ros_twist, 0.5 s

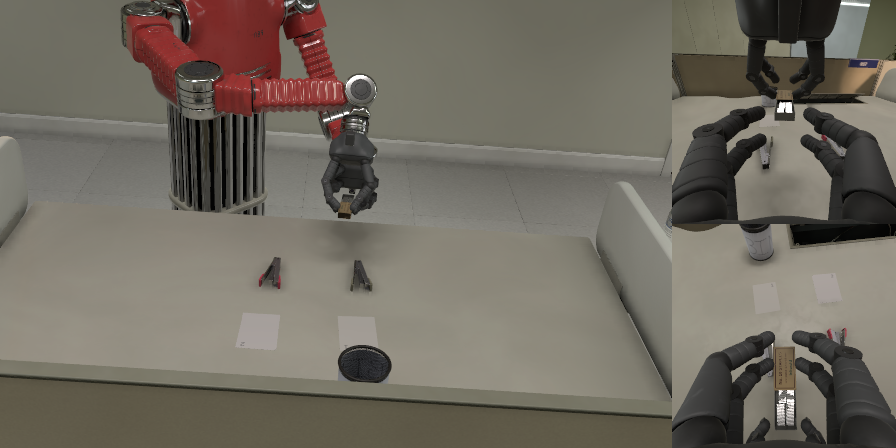R 707 -189 173, 40 -47 -79, -77 -64 0, 18, tips 18 -17 147, 18 17 146, -18 20 148, -18 -19 148. L 645 -113 138, 64 -77 0, -77 -64 0, 42, tips 18 29 146, 18 -29 146, -18 -29 147, -18 29 147. Camera 1610 -1152 932, -59 62 -52, 69 72 7

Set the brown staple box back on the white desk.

right_twist: {linear: {x: -0.023, y: -0.066, z: -0.021}, angular: {x: 0.00, y: 0.00, z: 0.02}}
right_gripper: {position: 0.018}
right_thumb: {thumb_x: 0.000, thumb_y: 0.000, thumb_z: 0.000}
right_index: {index_x: 0.000, index_y: 0.000, index_z: 0.000}
right_middle: {middle_x: 0.000, middle_y: -0.006, middle_z: -0.003}
right_ring: {ring_x: 0.000, ring_y: 0.006, ring_z: -0.003}
left_twist: {linear: {x: -0.004, y: 0.087, z: 0.017}, angular: {x: 0.00, y: 0.00, z: 0.00}}
left_gripper: {position: 0.042}
left_thumb: {thumb_x: 0.000, thumb_y: 0.000, thumb_z: 0.000}
left_index: {index_x: 0.000, index_y: 0.000, index_z: 0.000}
left_middle: {middle_x: 0.000, middle_y: 0.000, middle_z: 0.000}
left_ring: {ring_x: 0.000, ring_y: 0.000, ring_z: 0.000}
